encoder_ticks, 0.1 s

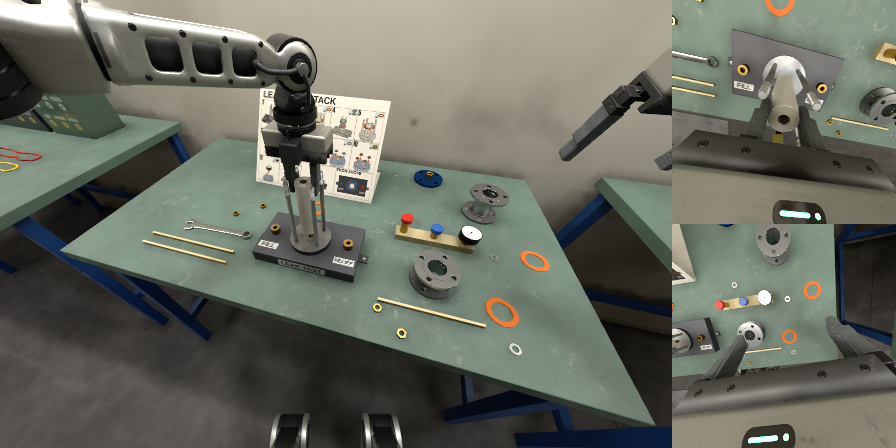R joints 129 77 -102 108 96 -101 -138, 404 -391 1124, 27 -6 -96, -20 -98 0, 110. L joints 111 17 -111 80 -68 80 41, 494 64 1003, 0 0 -100, -27 -96 0, 38. Torso joints 405. Base. Head 0 46. Camera 121 0 1279, 70 0 -72, 0 -100 0
3519,2929,893,3278,3138,897,474,110,3308,2245,786,2958,1278,2960,2519,38,405,0,0,2048,2047,2570

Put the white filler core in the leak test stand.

3519,2929,893,3278,3138,897,474,110,3307,2245,786,2960,1277,2958,2520,32,405,0,0,2048,2048,2570
